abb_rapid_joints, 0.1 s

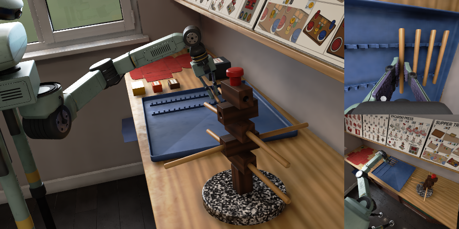R joints -59 94 75 76 92 92 80, 839 209 36, 24 -3 -97, 96 -13 24, 10. Torso joints 587. Base. Camera 384 -1121 564, 19 90 -39, 96 -26 -13
MoveAbsJ [-59.1,94.1,75.3,76.3,91.7,91.5,80.0], vmax, fine, tool0;
g_MoveTo 10.3;
Set_torso [587.2];
Set_base [0.0,0.0,0.0];

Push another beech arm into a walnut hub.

MoveAbsJ [-59.3,95.5,74.0,78.0,90.4,92.9,78.8], vmax, fine, tool0;
g_MoveTo 0.4;
Set_base [0.0,0.1,0.0];
